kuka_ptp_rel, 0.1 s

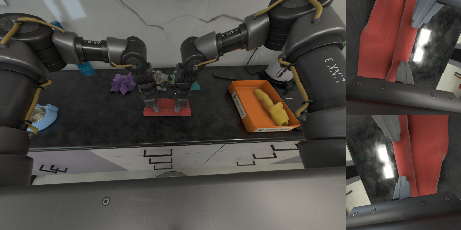R joints 108 9 -120 102 -51 18 95, 474 -44 41, -10 15 -98, 99 0 -10, 0. L joints 100 13 -107 101 -66 14 88, 479 60 41, -11 -14 -98, -99 1 11, 0. Torso joints 687. Base. Head -3 56. Camera 119 -4 521, 56 -3 -83, -5 -100 0

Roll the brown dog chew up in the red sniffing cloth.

R: PTP_REL {A1 -0.03, A2 -0.06, A3 -0.04, A4 -0.36, A5 -0.03, A6 0.18, A7 -0.24}
R: GRIP(0.4)
L: PTP_REL {A1 0.00, A2 -0.05, A3 -0.05, A4 -0.37, A5 -0.02, A6 0.13, A7 -0.30}
